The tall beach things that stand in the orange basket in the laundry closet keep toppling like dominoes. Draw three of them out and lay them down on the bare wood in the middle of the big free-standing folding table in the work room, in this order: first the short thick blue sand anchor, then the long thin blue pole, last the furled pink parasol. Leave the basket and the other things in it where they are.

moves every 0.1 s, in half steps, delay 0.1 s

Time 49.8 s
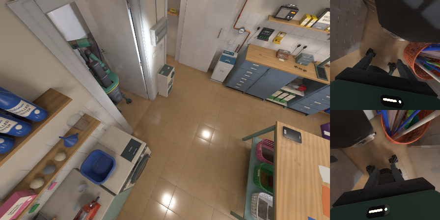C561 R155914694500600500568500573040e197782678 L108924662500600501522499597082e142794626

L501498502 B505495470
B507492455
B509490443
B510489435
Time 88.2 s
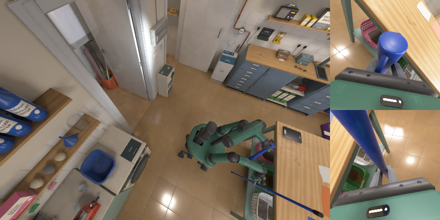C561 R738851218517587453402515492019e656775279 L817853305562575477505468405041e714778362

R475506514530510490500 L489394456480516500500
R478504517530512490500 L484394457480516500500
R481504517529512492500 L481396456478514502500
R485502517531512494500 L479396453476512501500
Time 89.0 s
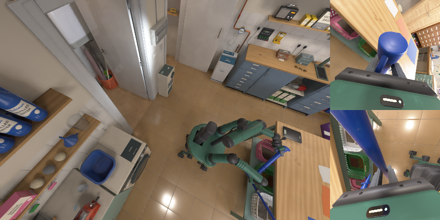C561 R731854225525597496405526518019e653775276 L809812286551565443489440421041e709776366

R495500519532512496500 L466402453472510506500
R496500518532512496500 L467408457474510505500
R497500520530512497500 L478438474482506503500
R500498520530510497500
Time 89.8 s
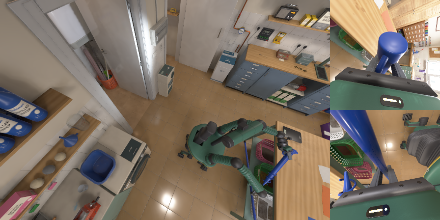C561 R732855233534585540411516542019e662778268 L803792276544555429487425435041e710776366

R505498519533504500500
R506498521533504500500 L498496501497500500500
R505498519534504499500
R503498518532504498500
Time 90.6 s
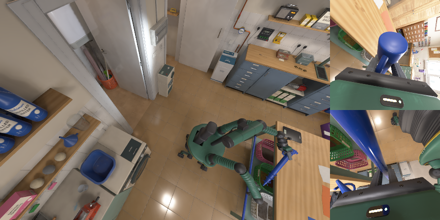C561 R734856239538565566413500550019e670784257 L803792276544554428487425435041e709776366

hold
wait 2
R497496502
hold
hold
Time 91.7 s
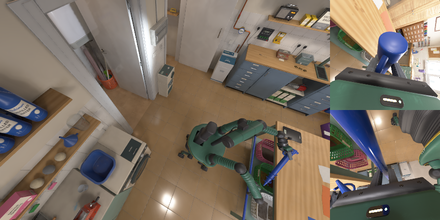C561 R735856238538565566413501550019e672784256 L804791275544554428486425435041e711776365

B539508502
B546509502
B552510502
B557511503
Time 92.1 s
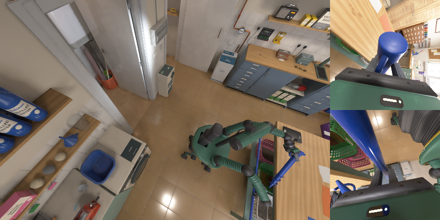C561 R752856234538564567413500549019e688784251 L821792271544554429487425435041e727776360

B561512503
B565512503
B567513503
B568514504
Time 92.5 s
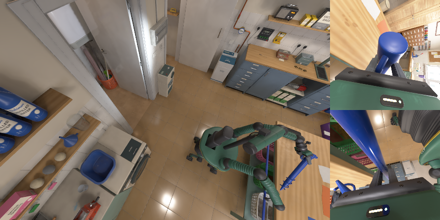C561 R778856226537564567413500549019e714784243 L847792264545554429488425435041e752776353

B568514504
B567513503
B564512503
B560511503
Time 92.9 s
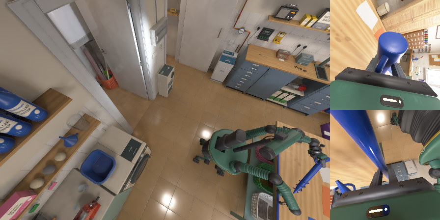C561 R808856218536564567412500548019e744784234 L877792257546554429488425435041e781776344

B555511503
B549510502
B542508502
B534507502
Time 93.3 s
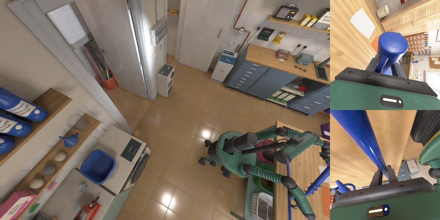C561 R833856212536564568412500547019e769784227 L901792251546554430489425435041e804776338

B526505501
B518503500
B509502500
hold
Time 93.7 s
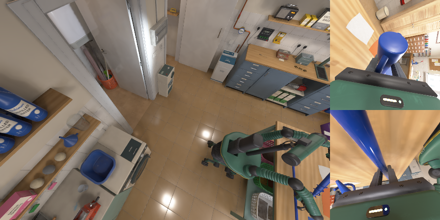C561 R845856209535565568411500547019e781784224 L913792248546554430489425435041e816776334

hold
hold
hold
hold
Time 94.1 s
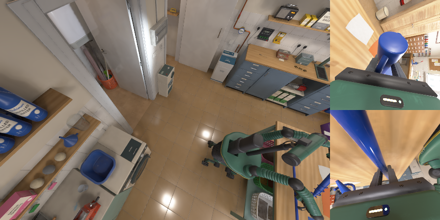C561 R845856209536564568412500547019e781784224 L913792248547554430489425435041e817776334

hold
hold
L513522490497494502500
L530548477496490505500
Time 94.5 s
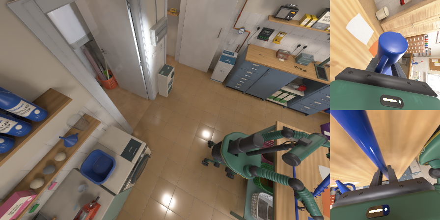C561 R846856209535564568412500547019e781784224 L913792248547554430489425435041e817776334

L538564473496488508500
L535562480496488508500
L524562502495488514500
L513560523493486521500
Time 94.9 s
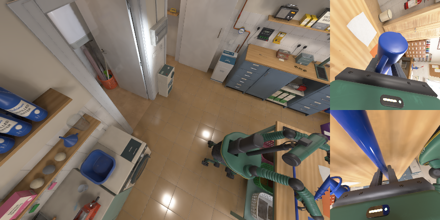C561 R846856208535564568412500547019e781784224 L921804243550555433498424436041e822778333

L508556534494484528500
L508552534494484532500
L508550529497484535500
L509548531497484535500
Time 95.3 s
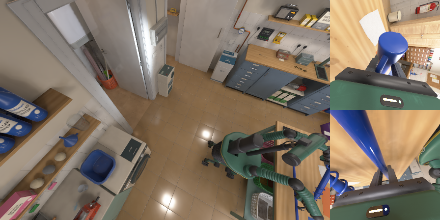C561 R845856209536564568412500547019e781784224 L923817248546561436518422439041e825779333

L506546531497484535500
L505546529497484535500
L502544526500484536500
L500540520501486534500
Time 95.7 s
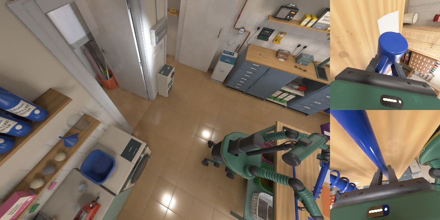C561 R846856209536564568412500547019e781784224 L925827253536571439544430444041e832782333

L498538517503488536500
L498538517503490536500
L499538516504488535500
L498538517504488535500
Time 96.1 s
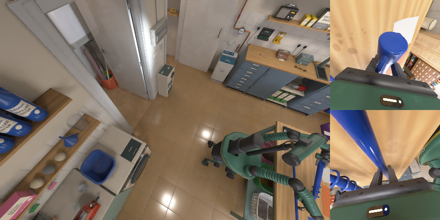C561 R846856209536564568412500547019e781784224 L925836257522579443566445449041e840787331

L498538517504488538500
L497542515503490536500
L497552512500492536500
L497560512496494534500
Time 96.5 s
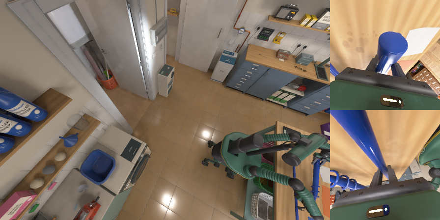C561 R846856209536564568412500547019e781784224 L925845260505583445582465454041e851795329

L499558511494496528500
L497550510493498521500
L496538505494498512500
L497528502496500505500
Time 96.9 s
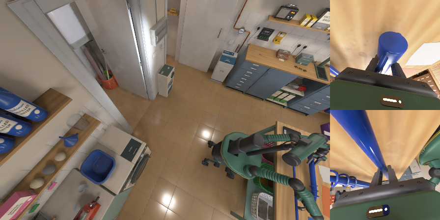C561 R846856209535564568412500547019e781784224 L925858262489580441589481458041e859805330

L497516502498500501500
hold
hold
hold
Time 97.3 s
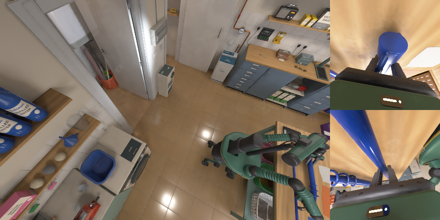C561 R845856209536564568412500547019e781784224 L925860262488578438589481459041e860806331

hold
L498506501501500502518
L498494501
L499462508
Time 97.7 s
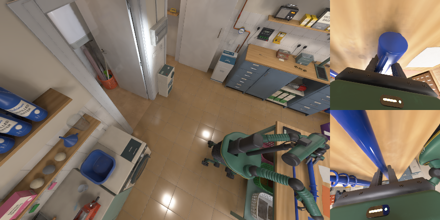C561 R846856209535564568412500547019e781784224 L925861262487578439589482459056e860806331

L499422516500502500500
L495414519501508494500
R500496500 L491430517503516490500
R519502495 L487458513505524484500
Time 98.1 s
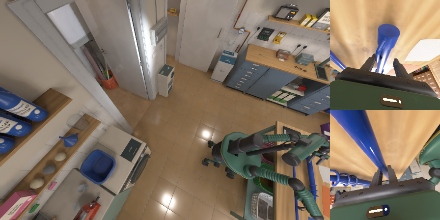C561 R846856209536564568412500547019e781784224 L925847265487579440587480455059e860806330

R538508491 L483484508505528481500
R547512489 L482498506506530478500
R549510488 L482500506506530478500
R546510487 L482500509506530478500
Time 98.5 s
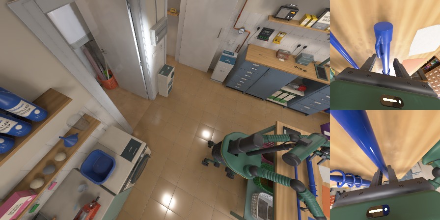C561 R853858207535564568411499546019e786787221 L923844266487583446573471438059e859805328

R544510489 L482498509506530478500
R535512493500500497500 L483498508506530478500
R524514494 L483498508506530478500
R510514497 L483498508506530478500
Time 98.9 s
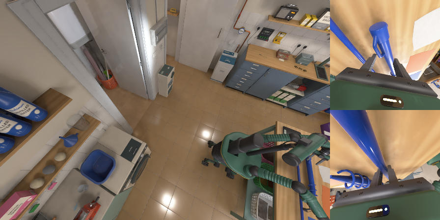C561 R862861205535564568411500546019e792792217 L920845267490587452553464423059e855800329

R502510499 L483498508507528479500
L489498506505518486500
R496498501
R498498501
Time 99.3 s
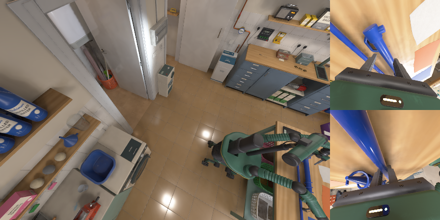C561 R863863204536564568411500546019e793794216 L917845268493590456535461415059e851796329

hold
hold
R498500501498500501510 L492498503501512492500e496496508
R497494500498500501508 L486498505503524480500e485482514
R495462494 L484496505504530476500
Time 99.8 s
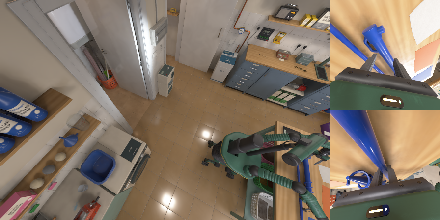C561 R863863204535564568411500546019e793794216 L917845269493590457532461414059e851795330

R492428486499498498540 L484496505506530478500
R489420483492492499540 L485498507506530478500
R489436486483486498540 L483498508506530478500
R493462491476480496540 L485498507506530478500
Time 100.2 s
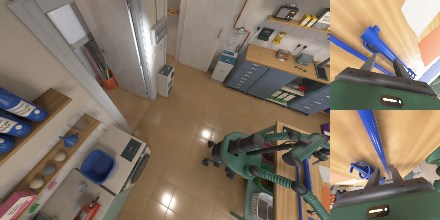C561 R862853202534566567410501544043e791792217 L914845270499592461506461408059e845790332

R496486495472478494540 L486498508506530478500
R498498497469476493538 L486498505506530478500
R498498497468476494500 L486498505506530478500
R498496497469476496500 L485496507506530478500
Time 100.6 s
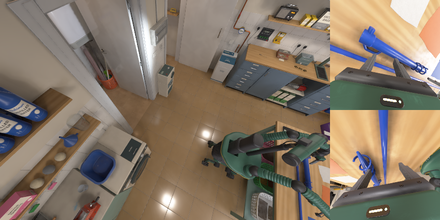C561 R861848200527577558405512529100e791791219 L911845271506593464480466408059e839786334

R498496497469476496500 L485496507506530478500
R498498497471476495500 L485496507506530478500
R499498496469476493500 L486498505506530478500
R499496496468476494500 L486498505506530478500
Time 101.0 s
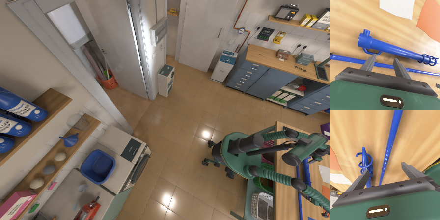C561 R861848199521587544402519508110e791789224 L909845272513593466455475414059e832782335

R499496496468476494500 L486496505506528478500
R499496496469476496500 L484496505506528478500
R499496496471476495500 L485496504508530478500
R501496494471476495500 L485496504508530478500
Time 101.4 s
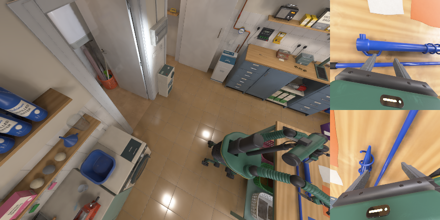C561 R861848198518594527404523486110e788785230 L906845272521592466435487425059e825779336

R501494494468476494500 L488496504505528481500
R501494494468476494500 L491498505503518488500
R502492496469476493500
R502494496471478495500
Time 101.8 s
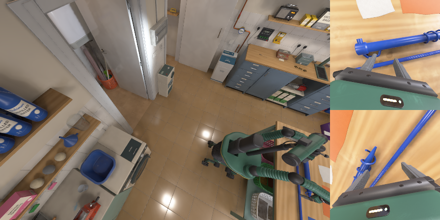C561 R861848196519598509409521465110e784782235 L904845273526590466421499438059e819777336

R501494494469478496500
R501492494468476494500
R501492494468476494500
R504492495471476495500
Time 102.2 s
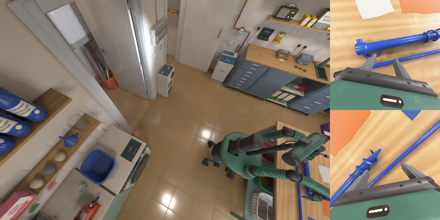C561 R862847195523597492417515446110e779779240 L904845273526590466421500439059e819776336

R504492495471476495500
R504490495469476493500
R502490496471478495500
R500492500482486496500
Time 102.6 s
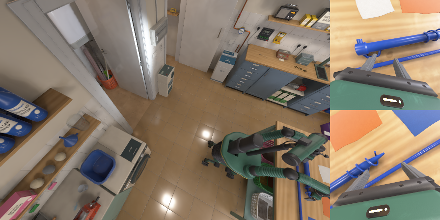C561 R863846194530592476429504430110e772776244 L904845273526590466421500439059e819777336

R500496500
hold
hold
hold
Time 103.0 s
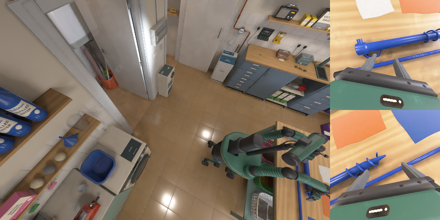C561 R864845194533590470433500426110e770776245 L904845273526590466421500438059e819777336

hold
B499500500
B492500500
B480500500
R492494503 L492492503499500498500 B466500500
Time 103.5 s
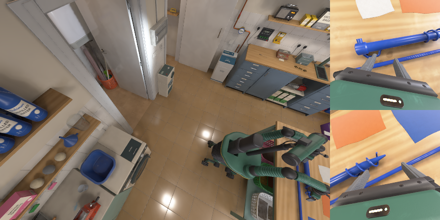C561 R862846194532590470433500426110e766776246 L903846274526590466421500438059e815776338

B454500501
B445500501
B440500501
B440500500
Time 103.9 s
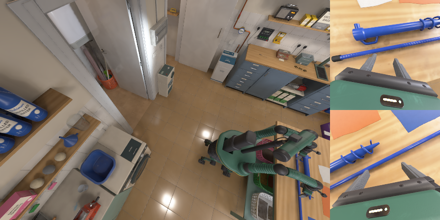C561 R846845203533590470433500426110e752776254 L886845282527590466421500438059e800776345

B444500500
B452500501
B463500501
B476500500
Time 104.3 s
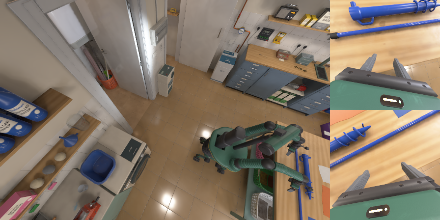C561 R824845214533590470433500426110e730776265 L864845294527590465421500438059e779776356

B490500500
B497502503
B497505510
B493509517
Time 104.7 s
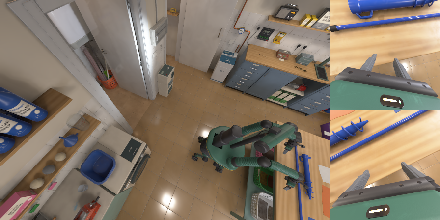C561 R820846218533590471434500425110e726776269 L859845298527590466422500438059e773776361

B490512524
B487516531
B484519537
B481522543
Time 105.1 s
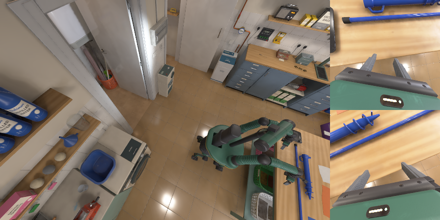C561 R825845231535590473439500421110e727776275 L859845314529590468426500433059e769776370

B478525549
B475528555
B473530561
B471533565
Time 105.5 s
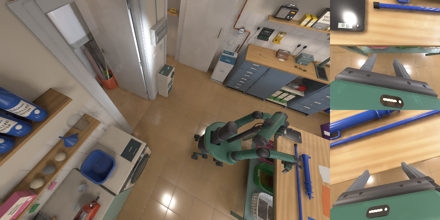C561 R833846262538590478451500413110e730776291 L855845348534590472437500422059e757776391

B469535569
B467536573
B466537576
B464539579
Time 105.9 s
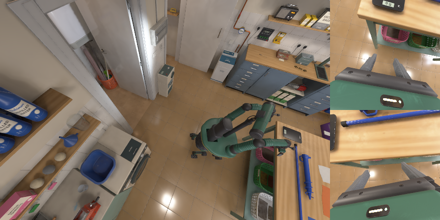C561 R838846307542590487470500404110e731776314 L841845396539590480454500411059e736776417

B463540581
B462541583
B462541584
B462541584
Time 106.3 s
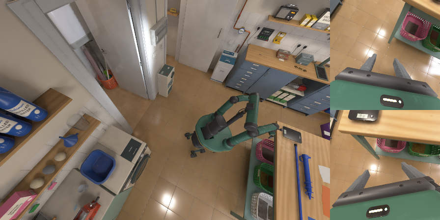C561 R830845360544590497495500400110e725776340 L812845447542590490477500403059e705776442

B462541583
B462540582
B463540581
B464539579
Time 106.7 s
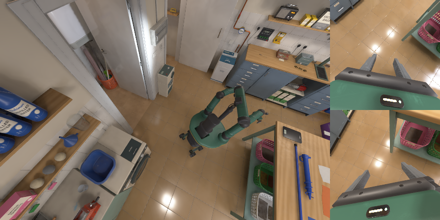C561 R809845411543590508520499402110e713776365 L769845490544590501503499400059e668776458

B466538576
B467536573
B469534570
B471532565
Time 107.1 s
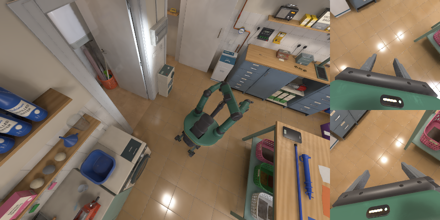C561 R779845451540590518542499409110e696776384 L722845519542590511526499403059e631776464

B473530560
R502498496500500500500 B475528555
B478525550
B481522543
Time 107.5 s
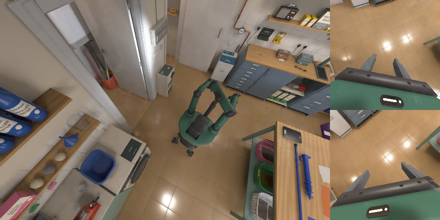C561 R749845478536590525558499419110e680776396 L680845534540590519543499410059e600776463

B484519537
B487515531
B490512524
B493509517
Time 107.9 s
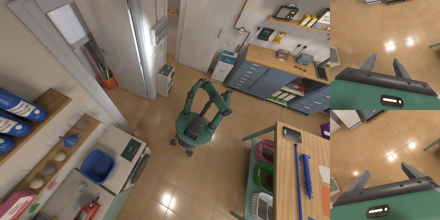C561 R728845491533590529567499426110e669776403 L652845539537590523554499416059e582776459

B496505510
B499502504
B502502505
B505504510
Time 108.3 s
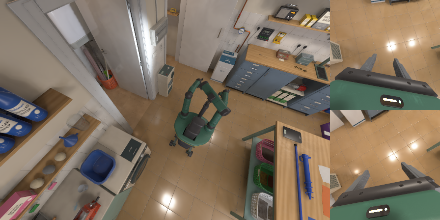C561 R721845495532590530570499429110e665776404 L644845540536590525557500418059e577776458

B509508517
B512511525
B515514532
B518517538
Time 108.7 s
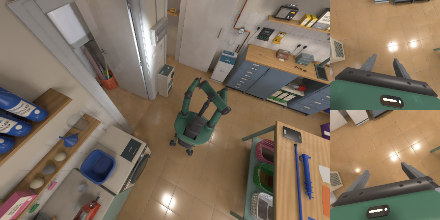C561 R716845504530590532574500432110e664776412 L637845546535590527561500421059e573776461

B521520543
B524522549
B526524555
B528527561
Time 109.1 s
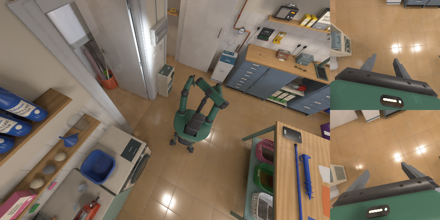C561 R698845529526590536582500442110e659776430 L614845560531590531571500429059e562776468

B530529565
B532531569
B534533573
B535535576
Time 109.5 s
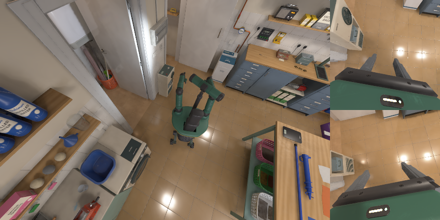C561 R661845566517590540593500462110e642776464 L573845577523590537585500447059e539776476

L496498498 B536536579
B537537581
B538538582
B539538583
